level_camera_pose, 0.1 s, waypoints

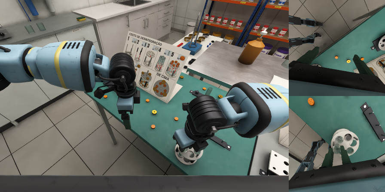R 151 461 175, 1 100 0, 94 -1 35, 23. L -59 410 289, 1 100 0, 1 0 100, 110. Base. Head 0 47. Camera 560, 0 73 68, 100 0 0
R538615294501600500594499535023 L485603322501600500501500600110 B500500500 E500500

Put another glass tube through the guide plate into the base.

R538617294500600500594500535000 L485603322501600501500499600110 E501500
